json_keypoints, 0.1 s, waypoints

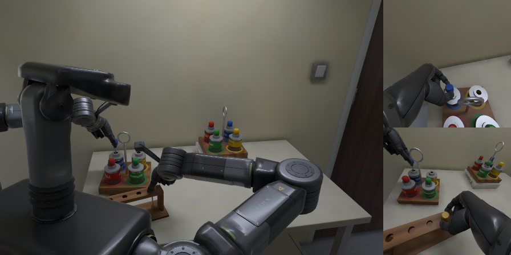R 441 25 108, -3 46 -89, 100 6 0, 15, tips 15 25 124, 15 65 126, 6 44 74, -10 40 66, -22 39 59. L 585 263 158, 28 -33 -90, -75 -66 0, 9, tips 16 -30 124, 15 -63 125, 7 -45 62, -10 -42 56, -22 -42 51. Base. Camera -221 -315 649, 87 28 -41, 32 -95 3
{"right": {"points": [444.1, -30.2, 214.2, 423.6, 24.2, 107.9, 458.2, 26.4, 107.9], "thumb": [15.1, 24.8, 124.3], "index": [15.4, 64.9, 125.9], "middle": [6.5, 44.0, 74.0], "ring": [-10.1, 40.1, 65.7], "little": [-21.6, 39.4, 59.1]}, "left": {"points": [551.9, 302.1, 266.6, 574.4, 253.3, 158.3, 596.5, 272.6, 158.2], "thumb": [15.6, -29.7, 124.2], "index": [15.2, -62.6, 125.5], "middle": [6.7, -45.4, 62.4], "ring": [-10.1, -42.4, 56.0], "little": [-22.0, -42.0, 50.7]}, "base": [0.0, 0.0, 0.000]}

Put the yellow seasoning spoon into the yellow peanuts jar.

{"right": {"points": [443.1, -30.6, 213.7, 425.8, 24.0, 107.3, 454.0, 25.7, 107.4], "thumb": [15.1, 28.8, 124.3], "index": [15.4, 57.9, 125.9], "middle": [6.5, 44.0, 74.1], "ring": [-10.1, 40.2, 65.8], "little": [-21.5, 39.4, 58.3]}, "left": {"points": [552.7, 301.5, 242.0, 577.9, 256.5, 133.3, 593.1, 269.5, 133.2], "thumb": [16.4, -49.0, 118.4], "index": [19.2, -41.7, 117.5], "middle": [6.6, -45.4, 62.3], "ring": [-10.2, -42.4, 55.9], "little": [-21.6, -42.1, 50.5]}, "base": [0.0, -0.1, 0.000]}
